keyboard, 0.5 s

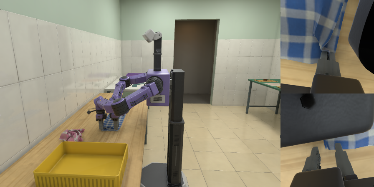R -187 580 1286, 0 100 2, 7 -2 100, 31. L -308 594 1302, 0 100 0, -7 0 -100, 2. Base. Camera 616, 0 24 97, 100 1 0

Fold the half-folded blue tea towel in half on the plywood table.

R> a4 f11 w1 i1 L> x2
